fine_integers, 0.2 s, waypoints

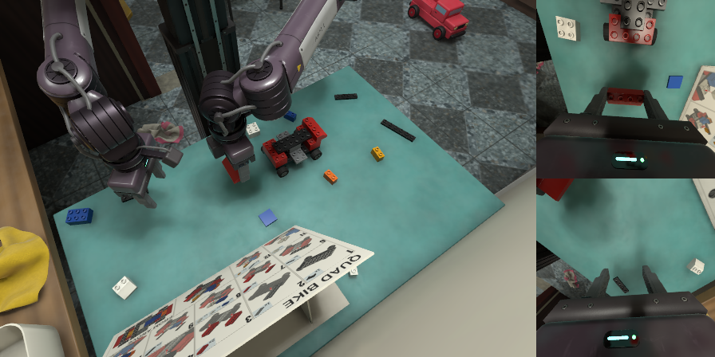R 202 -275 97, 0 0 -100, 78 -62 0, 60. L 234 -98 75, 1 0 -100, 100 -5 1, 63. Base. Camera 567 -214 644, -41 24 -88, 54 84 -2
20202,-27467,9682,28278,13678,-27,5956,23398,-9832,7495,22721,21590,75,6250,0,0,0

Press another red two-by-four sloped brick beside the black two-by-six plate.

20209,-27466,9674,28269,13674,-26,5919,23393,-9804,8342,22722,21595,71,5250,-2,-1,-2
